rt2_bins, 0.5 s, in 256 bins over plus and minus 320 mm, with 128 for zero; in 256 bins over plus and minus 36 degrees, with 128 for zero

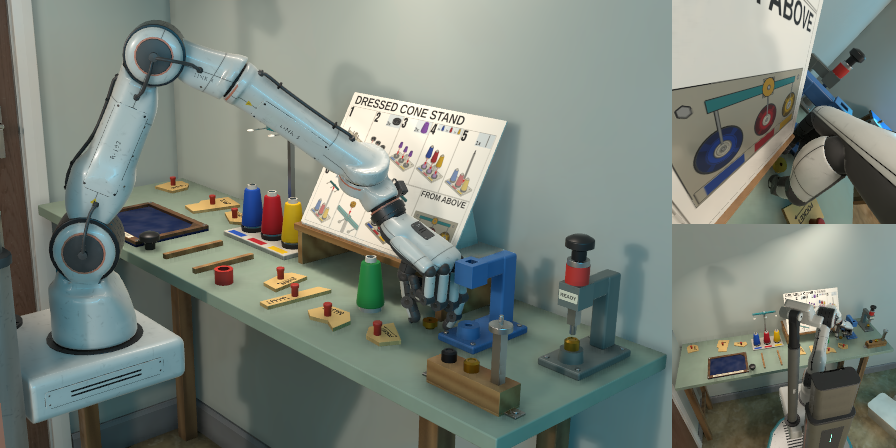R 530 -387 822, -1 0 -100, 31 -95 0, 26, tips 21 33 176, 21 100 178, 9 61 106, -14 57 94, -30 55 85. Base. Camera -618 -1506 1490, 61 74 -30, 77 -64 0

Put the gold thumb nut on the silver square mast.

0 128 128 128 128 128 128 240 128 133 128 129 122 128 128 128 128 128 128 128 128 128 128 128 128 128
